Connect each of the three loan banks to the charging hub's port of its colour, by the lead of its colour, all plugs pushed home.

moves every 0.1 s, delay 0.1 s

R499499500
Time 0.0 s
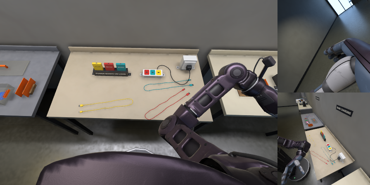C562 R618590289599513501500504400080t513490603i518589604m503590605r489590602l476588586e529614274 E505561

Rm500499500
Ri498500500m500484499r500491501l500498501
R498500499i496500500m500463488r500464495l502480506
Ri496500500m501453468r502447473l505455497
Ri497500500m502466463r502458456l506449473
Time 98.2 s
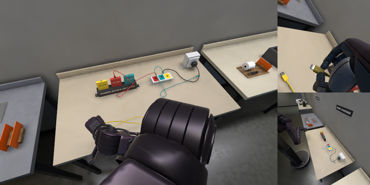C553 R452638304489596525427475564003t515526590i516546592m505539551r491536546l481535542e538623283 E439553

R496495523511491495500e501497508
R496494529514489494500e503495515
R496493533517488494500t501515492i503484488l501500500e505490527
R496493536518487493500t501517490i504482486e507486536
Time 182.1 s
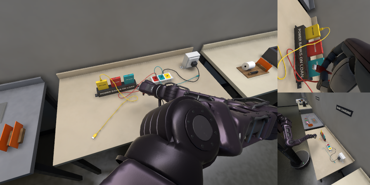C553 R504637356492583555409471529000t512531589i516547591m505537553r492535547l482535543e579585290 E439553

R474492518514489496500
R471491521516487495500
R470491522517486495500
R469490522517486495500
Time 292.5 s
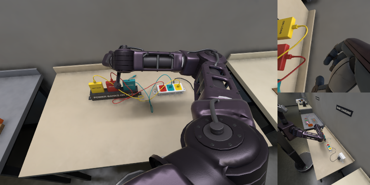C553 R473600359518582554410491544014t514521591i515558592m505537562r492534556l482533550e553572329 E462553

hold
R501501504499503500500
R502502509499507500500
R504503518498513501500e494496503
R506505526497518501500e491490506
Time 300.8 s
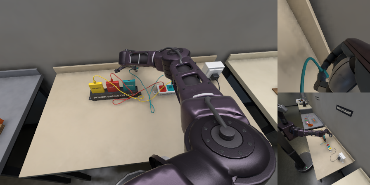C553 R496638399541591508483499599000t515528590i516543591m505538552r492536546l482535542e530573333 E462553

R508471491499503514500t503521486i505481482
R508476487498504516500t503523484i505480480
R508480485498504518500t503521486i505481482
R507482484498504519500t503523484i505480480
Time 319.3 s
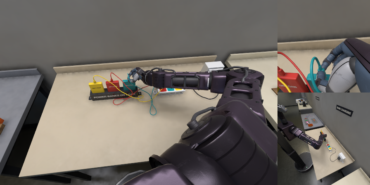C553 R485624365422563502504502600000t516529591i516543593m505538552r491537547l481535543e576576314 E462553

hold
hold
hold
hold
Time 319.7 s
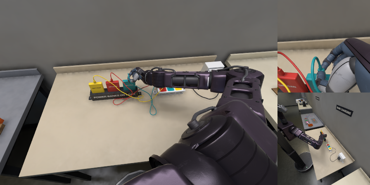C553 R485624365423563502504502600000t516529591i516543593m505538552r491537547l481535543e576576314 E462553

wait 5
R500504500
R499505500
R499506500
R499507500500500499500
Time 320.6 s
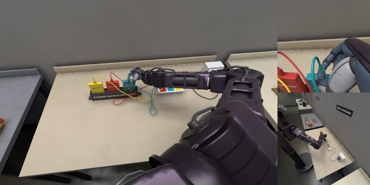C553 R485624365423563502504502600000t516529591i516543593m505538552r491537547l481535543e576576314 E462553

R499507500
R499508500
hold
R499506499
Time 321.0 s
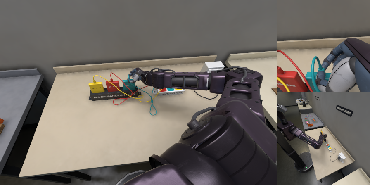C553 R485625365423564502504502600000t516529591i516543593m505538552r491537547l481535543e575577314 E462553

hold
R499506500
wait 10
R499506500
hold
R499507500
hold
R498508500
hold
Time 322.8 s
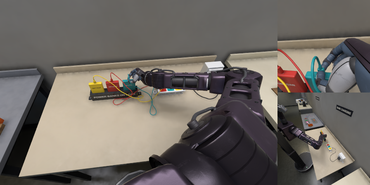C553 R485625365423564502504501600000t516529591i516543593m505538552r491537547l481535543e575577314 E462553

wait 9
Rt503527480i507476475m500500501
R499506500t501518487i504485485m500499503r500498502l501499502
R499504500t499503496i500502496m500499505r500497505l501498504
R499503499t498493500i498513499m500499508r500498507l501498506
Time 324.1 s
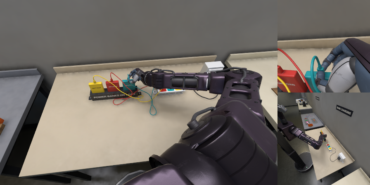C553 R485626365423564502504501600000t516529591i516543593m505538553r491536547l481535543e575577314 E462553

R499501499t497491501i498515500m500500504r500499505l500499503
R499497499t497490502i498513501m500500502r500500503
R502493499500500501500t499496500i499504500m500500503r500500504l500500501
R507492499500500503500t500500499
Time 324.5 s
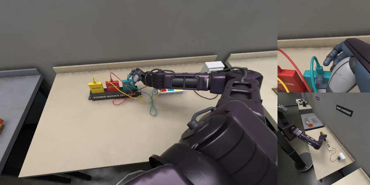C553 R485625364423564502504502600015t514520591i514559591m505537560r491534554l481533548e576576313 E462553

R515490500500501505500r500500502
R520489500500501508500i500499500r500500499l501500501
R523490499499500509500r500500499
R523492497499499510500e515487488
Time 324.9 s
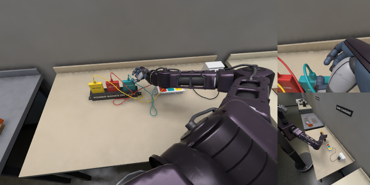C553 R491622365419559503505503600013t514521590i514558591m505537562r491534556l482533549e580572311 E462553

R521494497499499510500e515494485
R518496497498500509500e514507480
R515497497498501507500e512514479
R510498498500501504500e508510485
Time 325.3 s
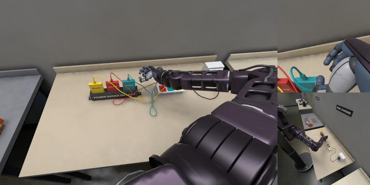C553 R499619364412547500503505600013t514521590i514557591m505537562r491534556l482533550e586570305 E462553

hold
hold
hold
R501494498500500499500
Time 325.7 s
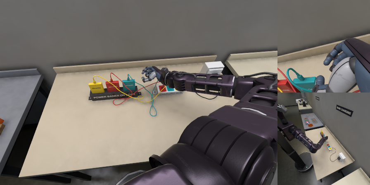C553 R502618363410544501504506600013t514521590i514557591m505537562r491534556l482533550e588572302 E462553

R503488496500500497500
R503483494501500495500
R502480493501500494500e506474500
R502479492501500494500e507484494
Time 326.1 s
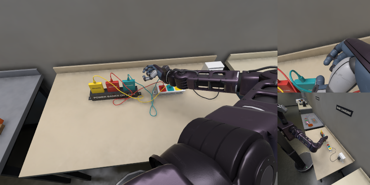C553 R503614362412547501504505600013t514521590i514557591m505537562r491534556l482533550e589565302 E462553

R503477492501500494500e510497486
R504474491501500493500e511506481
R505472488501500492500e510505481
R505470487501499491500e509502483
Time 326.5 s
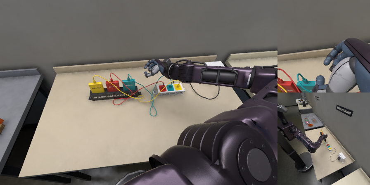C553 R505605359417555502505503600013t514521590i514557591m505537562r491534556l482533550e593562298 E462553

R505468487501499489500e507503486
R505469487501500490500e504506489
R503477490501500493500e503504493
R501487494500499496500e501503497
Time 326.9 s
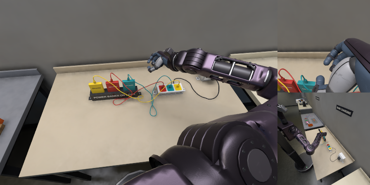C553 R508592354425566503505501600013t514521590i514557591m505537562r491534556l482533550e596564292 E462553

R500494498500499498500
R499498499500500499500
hold
hold
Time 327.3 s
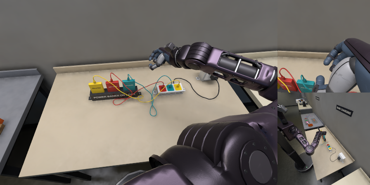C553 R509589353428569503505501600013t514521590i514557591m505537562r491534556l482533550e596564291 E462553

hold
hold
hold
R498500500
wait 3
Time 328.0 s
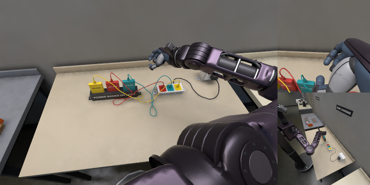C553 R508589353428569503505501600013t514521590i514557591m505537562r491534556l482533550e596564291 E462553

hold
hold
hold
hold
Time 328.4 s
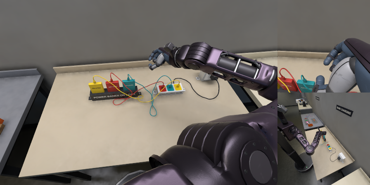C553 R508589353428569503505501600013t514521590i514557591m505537562r491534556l482533550e596564291 E462553

hold
hold
hold
hold
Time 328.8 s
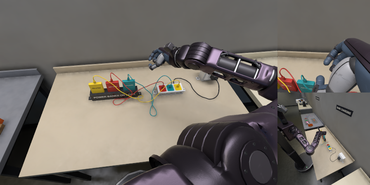C553 R508589353428569503505501600013t514521590i514557591m505537562r491534556l482533550e596564291 E462553

done
